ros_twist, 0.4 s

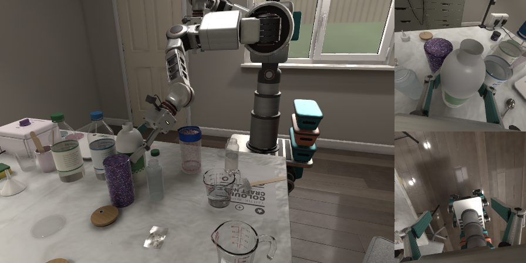R 418 26 361, 0 0 -100, 0 -100 0, 144. L 434 767 116, 46 68 -57, 83 -56 0, 79. Camera 12 1348 473, 28 -88 -39, -95 -30 -2

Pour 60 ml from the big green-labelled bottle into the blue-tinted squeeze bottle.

right_twist: {linear: {x: 0.000, y: 0.000, z: 0.000}, angular: {x: 0.00, y: 0.00, z: 0.00}}
right_gripper: {position: 0.144}
left_twist: {linear: {x: 0.000, y: -0.001, z: 0.028}, angular: {x: 0.00, y: 0.00, z: 0.00}}
left_gripper: {position: 0.069}
